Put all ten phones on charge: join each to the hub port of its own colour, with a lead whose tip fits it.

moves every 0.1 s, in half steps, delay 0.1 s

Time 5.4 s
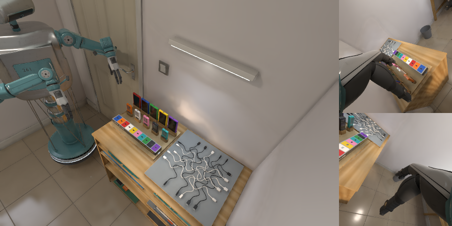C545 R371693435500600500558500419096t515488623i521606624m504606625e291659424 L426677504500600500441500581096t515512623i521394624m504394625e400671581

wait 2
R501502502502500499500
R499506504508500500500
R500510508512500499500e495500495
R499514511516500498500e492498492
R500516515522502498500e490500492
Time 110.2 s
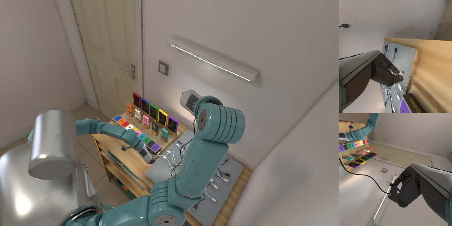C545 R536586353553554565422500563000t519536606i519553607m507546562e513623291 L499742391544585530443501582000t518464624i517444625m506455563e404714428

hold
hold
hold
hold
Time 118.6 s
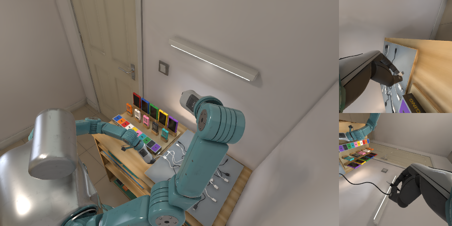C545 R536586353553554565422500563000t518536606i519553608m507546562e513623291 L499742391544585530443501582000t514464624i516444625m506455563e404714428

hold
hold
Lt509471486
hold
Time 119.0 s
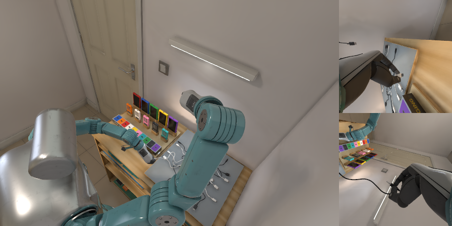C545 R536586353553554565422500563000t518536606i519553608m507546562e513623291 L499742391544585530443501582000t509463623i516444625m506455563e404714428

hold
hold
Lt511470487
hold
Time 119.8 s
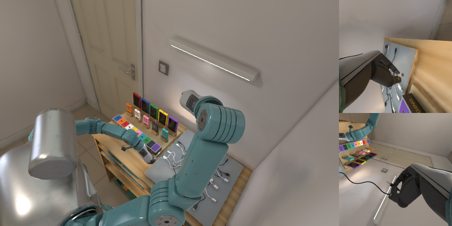C545 R536586353553554565422500563000t518536606i519553608m507546562e513623291 L500742391543585530443500582000t511465624i516445625m506455563e404714428

L527510498482494523500
L532512496480494527500
L534512497480494528500
Rt500510495i502489492 L531514498480494527500
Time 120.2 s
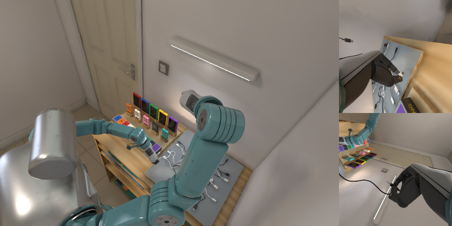C545 R536586353553554565422500563000t518536606i519553608m507546562e513623291 L504744390528594520440501580000t516465624i516445625m506455563e413712425

L527516498484496524500
L518518499489496515500
L510518497493498508500
L503516499
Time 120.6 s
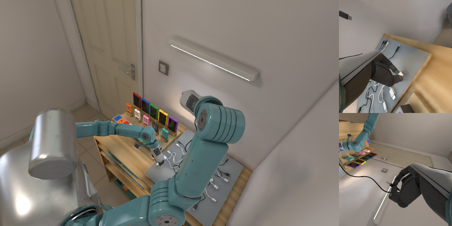C545 R536586353553554565422500563000t518536606i521553608m507546562e513623291 L509748389511599509437500578000t518465624i516445625m506455563e422709420

L502510501
hold
L500502500
Lt502468485
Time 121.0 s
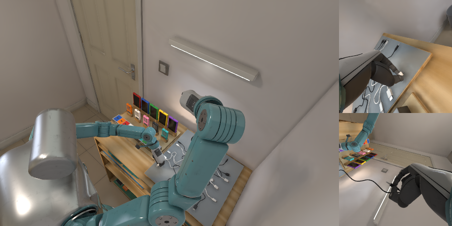C545 R536586353553554565422500563000t518536606i521553608m507546562e513623291 L510750389510599508437500578000t518465624i516445625m506455563e423709419

hold
hold
Lt503470486i506528485
R500502500499498502500 Lt501485495i503514494
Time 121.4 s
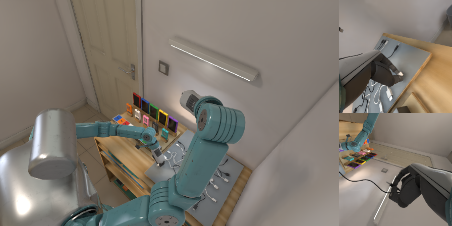C545 R536586353553554565422500563000t518536606i521553608m507546562e513623291 L510751389510599508437500578000t517465624i516445625m506455563e423709419

R497504501 Lt501500500i501500500
R495506502497500501500 Lt500501500i500499500
R495508502497500503500 Lt500502500i499499500
R492510503497500503500 L499496497t500502499i499499499
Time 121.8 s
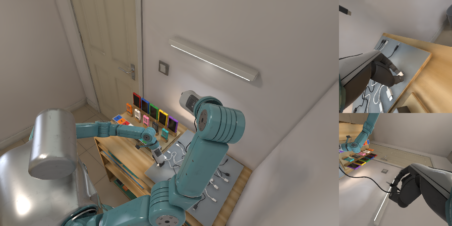C545 R535587353552555565422500562000t518536606i521553608m507546562e513623291 L510751389510599508437500578003t518467625i517443626m506455563e423709419

R490514504494500504500 L495490496t500503499i499498499
R488516504493500506500t502510495 L492482494t499508500i499490500m500500502
R485518505493500506500 L489474491t498507500m500501507
R484520507493500506500 L484470487504500495500t498504500m500501505
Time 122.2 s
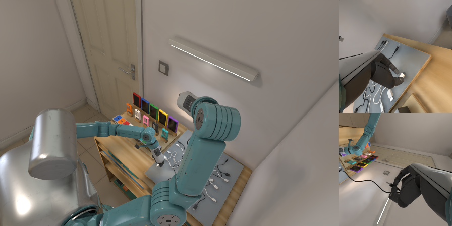C545 R533590354550559563422500562000t518536606i521553608m507546562e514624292 L509749388510599508437500578009t517471624i516439625m506455563e422709420

R482524508491500507500e504508500 L481468483508502490500m500501507
R479528509490500509500 L477470482511506483500m500500505
R477528508487500510500 L475472481514508477500m500500505
R477532510487500510500e508510501 L474474479518508473500
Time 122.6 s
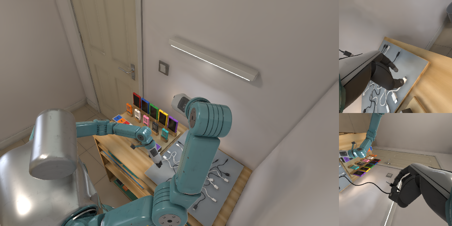C545 R529595355547565559422500563000t518536606i521553608m507546562e516627292 L505742385517598513438501579016t515475624i515432625m506457571e419710423

R474534511487500510500e509510495 L474476479518508471500
R475536509487498512500 L476478479519510469500
R474538511486498514500 L476478479519510469500m500500501
R471538512484500513500e506512502 L476478479519510469500
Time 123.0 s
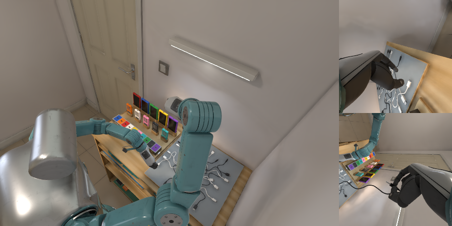C545 R524603357542574552422500563000t518536606i521553608m507546562e517629292 L501736381539589524444502583016t515475624i515432625m506457574e411712426

R471538512485500511500e505506493 L475478481521508470500
R472536510487500512500 L475478481521508470500
R472538510487500512500 L476480479519510469500
R474538511487500512500 L477482482519510469500
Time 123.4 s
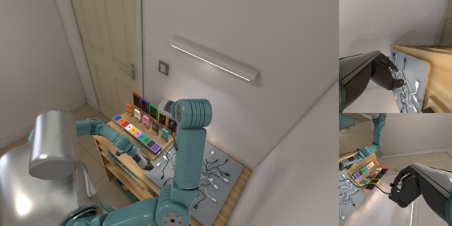C545 R517611359535583544422500563000t518536606i521553608m507546562e518631293 L496731377560573533450502587016t515475624i515432625m506457574e405716427

R474536511487500512500 L479484483519508469500
R475534509487498512500 L483490484517506468500
R477532510487498510500 L487494484517508468500
R479528509490500509500 L491498485516508466500
